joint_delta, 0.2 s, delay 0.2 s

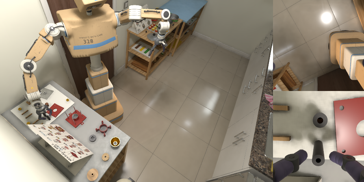R joints 55 56 -111 52 -37 11 -19, 296 -566 66, 0 0 -100, -42 91 0, 32, tips 0 -25 146, 0 24 146. L joints 126 -13 104 92 84 34 -76, 385 414 505, 0 0 -100, 0 -100 0, 126, tips 0 75 146, 0 -74 147. Torso joints 744. Base. Camera 1143 -324 1305, -48 38 -79, 50 86 10

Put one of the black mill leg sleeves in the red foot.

R500500500500500499500487t500507500i500493500 L500500500499500500500500 B500500500
